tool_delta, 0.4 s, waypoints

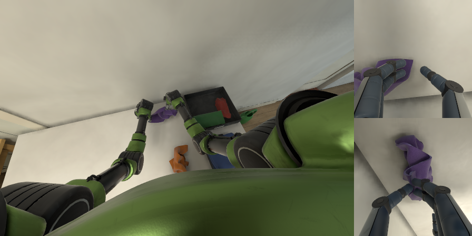R -81 844 511, -23 97 -7, 15 -3 -99, 0, tips 0 -9 145, 12 6 146, -12 7 146. L -248 866 405, 8 100 2, -99 8 8, 29, tips 0 23 145, 12 -23 146, -12 -22 146. Base. Camera 955, 0 90 44, 100 0 0

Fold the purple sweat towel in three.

R500500501498493504500t500522488i500483492m500483492 L480481529497501503501t500500500i500500500m500500500 B500500500
